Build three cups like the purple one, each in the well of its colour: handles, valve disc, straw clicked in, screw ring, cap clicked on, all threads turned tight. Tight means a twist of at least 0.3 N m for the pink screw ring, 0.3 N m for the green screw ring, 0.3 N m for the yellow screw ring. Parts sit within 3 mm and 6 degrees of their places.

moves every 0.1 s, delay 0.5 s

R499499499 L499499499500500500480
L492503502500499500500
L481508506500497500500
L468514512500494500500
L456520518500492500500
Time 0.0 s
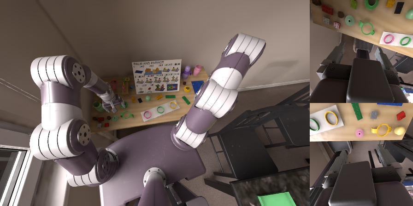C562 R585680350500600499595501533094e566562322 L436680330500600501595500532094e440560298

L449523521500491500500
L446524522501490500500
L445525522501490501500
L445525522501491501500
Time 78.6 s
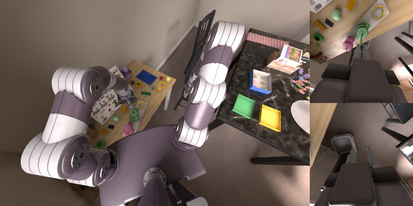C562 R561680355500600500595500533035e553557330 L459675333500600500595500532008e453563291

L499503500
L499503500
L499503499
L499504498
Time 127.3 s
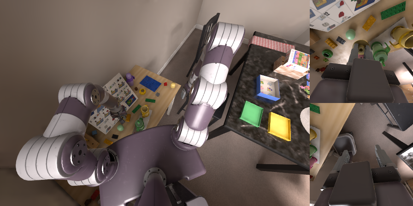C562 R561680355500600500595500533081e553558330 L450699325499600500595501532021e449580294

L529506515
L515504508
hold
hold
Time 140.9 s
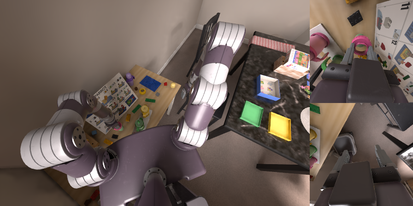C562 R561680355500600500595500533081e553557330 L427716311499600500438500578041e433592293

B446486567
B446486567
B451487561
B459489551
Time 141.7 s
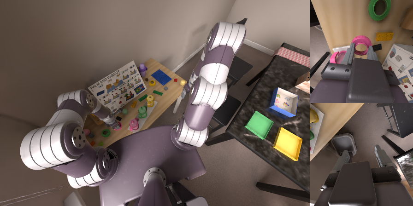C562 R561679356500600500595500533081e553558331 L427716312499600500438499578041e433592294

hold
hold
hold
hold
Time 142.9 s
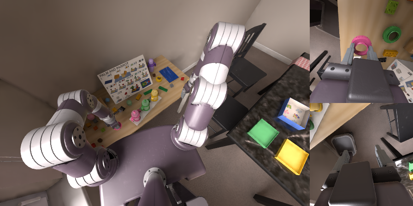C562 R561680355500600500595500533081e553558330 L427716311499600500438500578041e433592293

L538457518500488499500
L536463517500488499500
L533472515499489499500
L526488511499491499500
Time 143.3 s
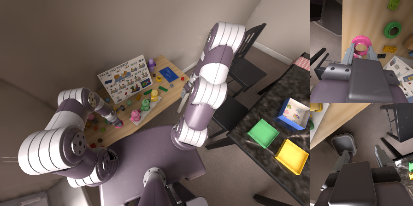C562 R561680355500600500595500533081e553557330 L435706315499600500431499572041e441582291

L518502508500494499500
L509506504
hold
hold
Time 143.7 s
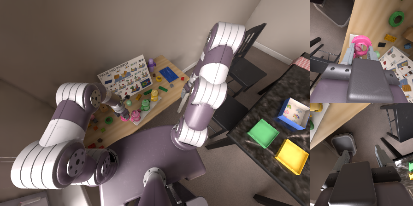C562 R561680355500600500595500533081e553558330 L451690323499600500419499559041e450572288

hold
hold
hold
L504500507
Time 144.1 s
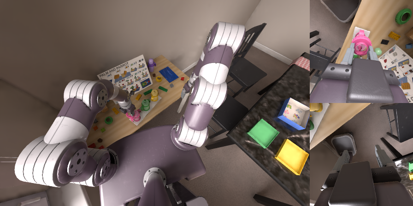C562 R561680355500600500595500533081e553557329 L458690326500600500415500553041e453574289

L509501514
L510505516496500500500
L509509514493500501500
L505514510491500501500
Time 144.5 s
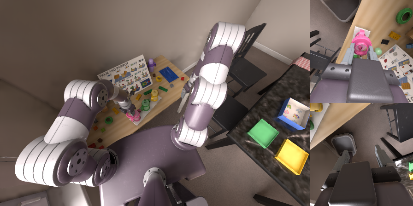C562 R561680355500600500595500533081e553558330 L458690326500600500415500553041e453574289

L502518505491500501500
L500518503492499500500
L500515502494500500500
L500508500497500500500
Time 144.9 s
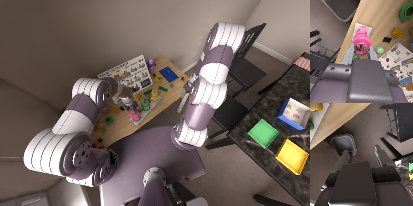C562 R561680355500600500595500533081e553558330 L462693333499600492415503553041e455579296

L500502499
hold
L499499499
hold
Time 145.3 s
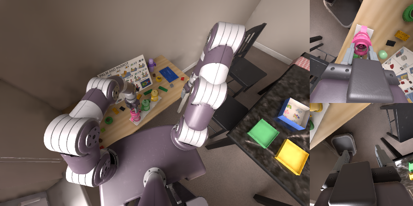C562 R561680355500600500595500533081e553557329 L462700335498598481415508552041e456588304

L499500500499500500500
L500501499498500501500
L500502499498500501500
L500502499
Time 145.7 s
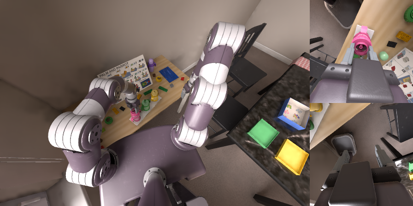C562 R561680355500600500595500533081e553557330 L462701335498598481415508551041e456589304

L499501498499500500500
L499500496
L499499496
L499500496501500500500
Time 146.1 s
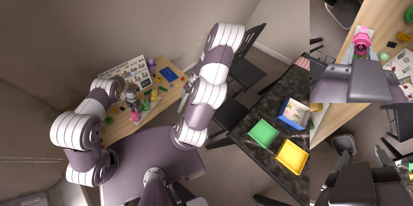C562 R561680355500600500595500533081e553557329 L463701335497598478415509551041e457591305

L499501496505500499500
L499501496509500498500
L499501496511500498500
L499502496511500498500
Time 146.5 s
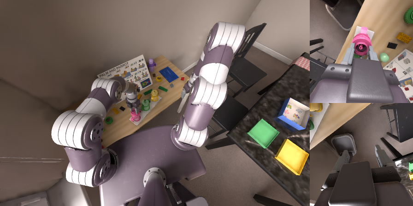C562 R561680355500600500595500533081e553557329 L462702334497597477415509551041e457591305

L499503497510500499500
L499504498508500499500
L499503498506500499500
L499503499
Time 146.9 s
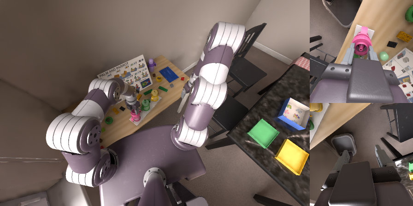C562 R561680355500600500595500533081e553557329 L462703333499599489415505552041e456588302

L500502499
hold
hold
L499501499
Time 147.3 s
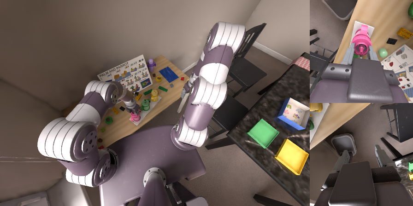C562 R561680355500600500595500533081e553557330 L462704333501600502415500552041e456586298

L499503499500504499500
Re501500500 L499503498500523499500e499505498
L499503498500543500500
L500503497500553500500
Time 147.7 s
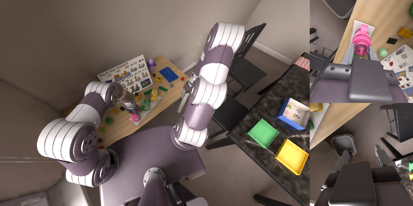C562 R561680355500600500595500533081e553557330 L462705333501600502415500552041e456587298

L500503497500555499500
L499503497499555499500
L499503497499555499500
L499503497500555500500
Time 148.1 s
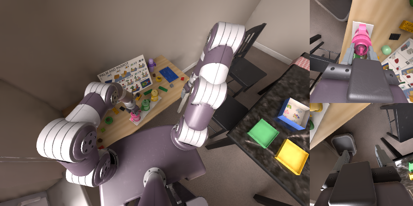C562 R561680355500600500595500533081e553558330 L462705333501600501436500576041e455588298

L499503497500555500500
Re500499500 L499503497499555500500e500506499
L499503497499555500500
L499503496499555499500
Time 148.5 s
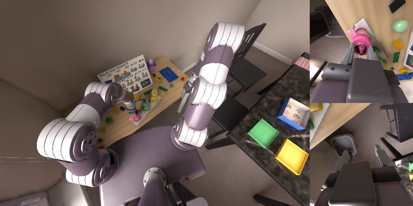C562 R561680355500600500595500533081e553558330 L462705333502600500521500598041e455588298

L499503496499555499500
L499503497499555500500
L499503497500556500500
L498503497500555499500
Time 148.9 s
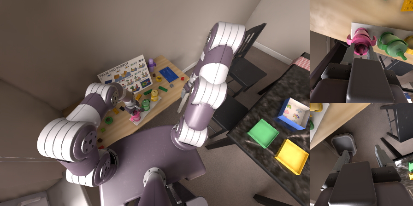C562 R561680355500600500595500533081e553557330 L462705333501600499585500553041e455589298

L498503497499555499500
L499503497499555500500
L499503497500555500500
L499503497500555500500e500503499
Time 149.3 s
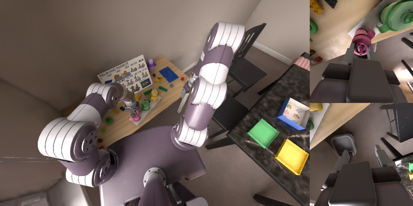C562 R561680355500600500595500533081e553557330 L462705333499600499599500485041e456589298

L498503498499555500500
L498503498499555500500
L498503498499556500500
L499503498499556500500
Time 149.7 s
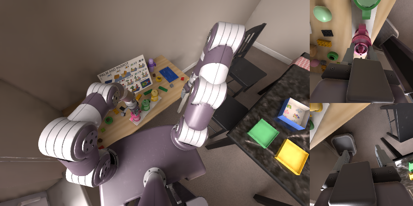C562 R561680355500600500595500533081e553557330 L462706333498600500558501418041e456588299

L499503498499555500500
Re500500501 L499503498500555500500e499503499
L499503498500555499500
L499503498499555500500
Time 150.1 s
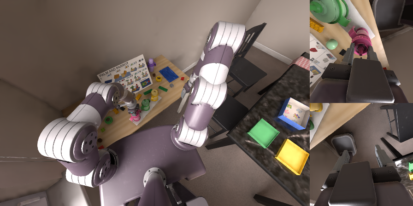C562 R561679355500600500595500533081e553557330 L462705333498600501480501402041e456588299

L499503498500551500512
L499502498500533500500
L499499499
L499497499500502500500
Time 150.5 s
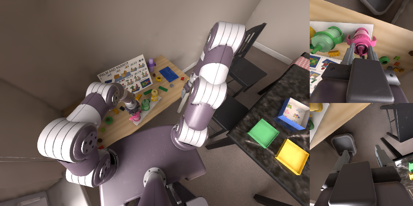C562 R561679355500600500595500533081e553557330 L462705333499600502415501447041e456588298

L499495499500496500500
L499496499500478500500
L499498499500458500500
L499500498500448500500
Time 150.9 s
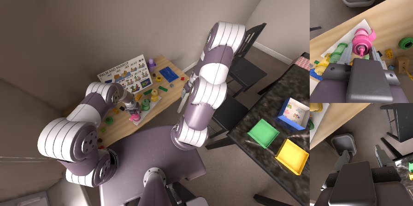C562 R561680355500600500595500533081e553557330 L462706333500600502400500493053e456588298

Re500500502 L499500499500446500500e501503497
L500499499500446501500
L500499498500446501500
L499500498500446500500
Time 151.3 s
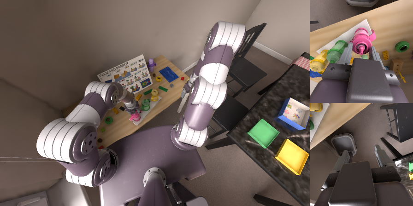C562 R561679355500600500595500533081e553557330 L462705333500600502407500462053e456587298

L499500498500446500500
L499499499500446501500
L500499499500446501500
L500499499500446500500
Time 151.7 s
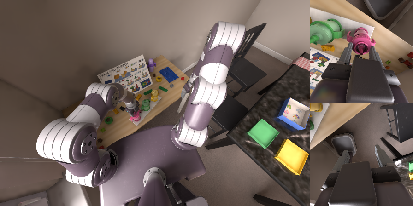C562 R561680355500600500595500533081e553557330 L462705333498600501462500407053e457588298

L500499499500446500500
Re501500500 L499499499500446500500e498502498
L499499498500446500500
L500499499500446501500
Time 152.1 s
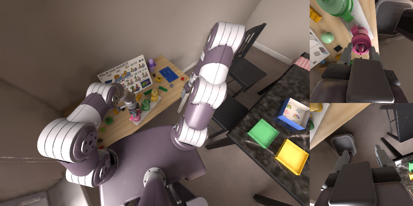C562 R561680355500600500595500533081e553557330 L462705333498600499550500413053e457588298

L500500499500446501500
L500500499500446500500
L500499499501446500500
L500499499500446500500
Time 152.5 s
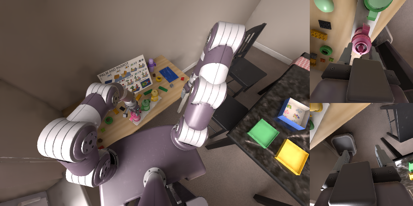C562 R561680355500600500595500533081e553557330 L462705333499600498594500466053e456588298

L500499499500446500500
L499499499500446501500e499500499
L499499499500446501500
L500499499500447500500
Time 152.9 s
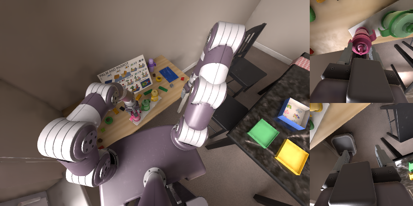C562 R561680355500600500595500533081e553557330 L462705333501600498590500544053e456588298

L500500499501450500500
L499502499500468500500
L499503499500488500460
L499502499500498500460
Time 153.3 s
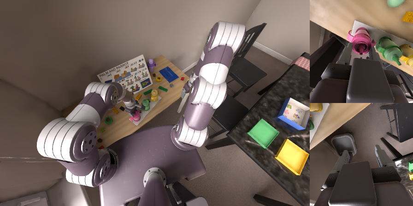C562 R561679355500600500595500533081e553557329 L462704333502600499521501598053e455587298

L500500498500501500460
L500500498500501500490
L500500498501500500490
L499500499500500500490
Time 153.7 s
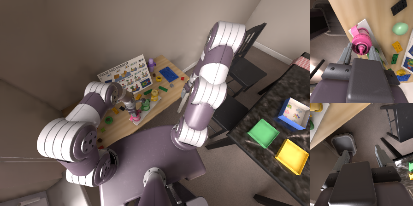C562 R561679355500600500595500533081e553557330 L462705333502600500483501598042e455588299

L499500499
hold
hold
hold
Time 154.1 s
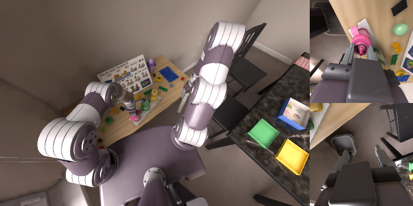C562 R561679355500600500595500533081e553557329 L462705333502600500483500599041e455588298

hold
L500502498501512500500
L500504499501532500500
L500507499501547500500
L499509499501553499500
L499511498501553499500
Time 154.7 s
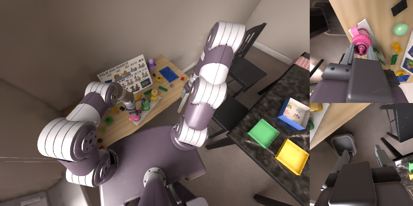C562 R561679355500600500595500533081e553557329 L462705333502600500483501599041e455588299

L499511498501553499500
L499511498501554499500
L500511498501553499500
L500511498501553499500
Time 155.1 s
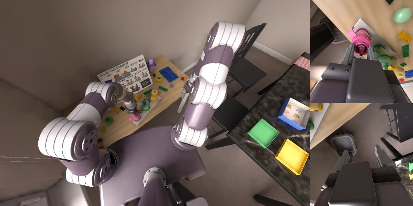C562 R561679356500600500595500533081e553557330 L462706334502600500541499591041e455588300

L500512498501553499500
L500512498501553498500
L500512498500553498500
L500512498500554499500
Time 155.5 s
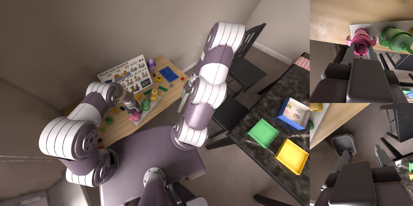C562 R561679356500600500595500533081e553557331 L462706334501600500593499536041e455589300

L500512498501554499500
L500512498501553498500
L500512498500553498500
L500512498500553499500
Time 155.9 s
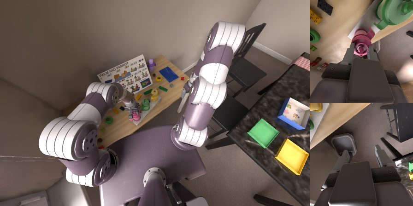C562 R561679356500600500595500533081e553557331 L462706334501600500592499460041e455589300

L500512498500553499500
L500512498500546499500
L500512498501533499500
L500512498501524498500
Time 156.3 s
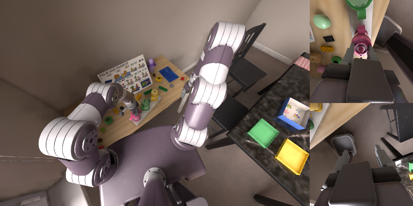C562 R561679356500600500595500533081e553557331 L462706334501600501546500411041e455589300

L500512498500521498500
L500512498500520499500
L500512498501520499500
L500512498501521499500
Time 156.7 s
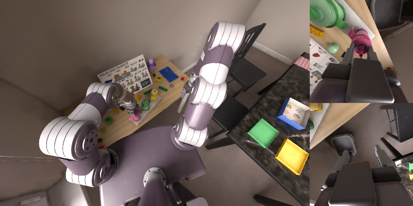C562 R561679356500600500595500533081e553557331 L462706334501600500478500402041e455589300

L500512498500521498500
L500512498500520498500
L500513497500520498500
L500513497500521498500
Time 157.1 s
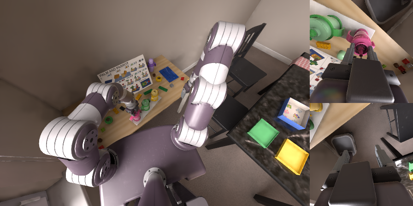C562 R561679356500600500595500533081e553557331 L462707334501600500447501415041e455589300

L499500501500499500500
L499500501
hold
hold
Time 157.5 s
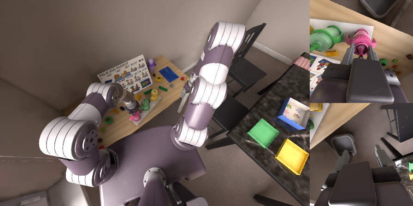C562 R561679356500600500595500533081e553557331 L462707334501600500426501433041e455589300

hold
hold
hold
L499499499500500500512
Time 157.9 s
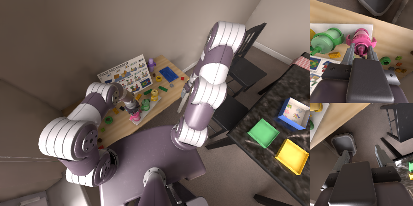C562 R561679355500600500595500533081e553557329 L462706333501600500426500432041e456589299

hold
hold
hold
hold
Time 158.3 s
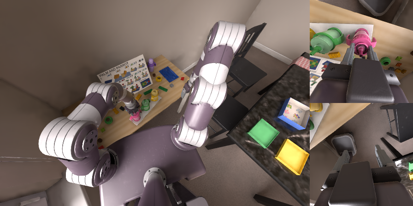C562 R561679355500600500595500533081e553557330 L462706334501600500426501432041e456589299

hold
L497490499500498500500
L492481499500494500500
L481482499500485500500
L468490499499474500515
L454498500499463500500
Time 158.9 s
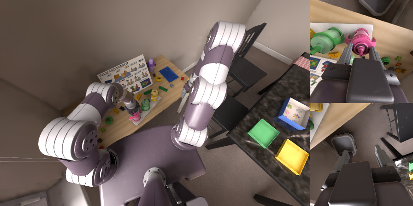C562 R561679355500600500595500533081e553557329 L462706333501600500426501432053e456589299

L445505500500455500500
L441511500500451501500
L439514500499450501500
L438515500499450501500
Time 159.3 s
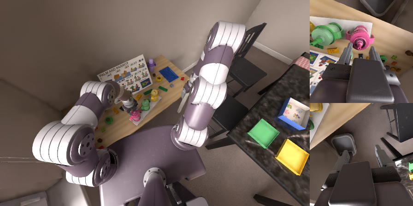C562 R561679355500600500595500533081e553557330 L456700334501600500438501422053e450584297

L438515500500450502500
L439515500500449502500
L439515499499449501500
Re499500501 L438515500499449501500e465527497
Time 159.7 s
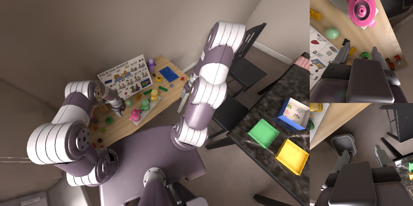C562 R561679355500600500595500533081e553557329 L430704334502600500509500400068e436587299

L438515500500450502500
L438515500500450502500
L440515500500450502500
L445514500500455501500
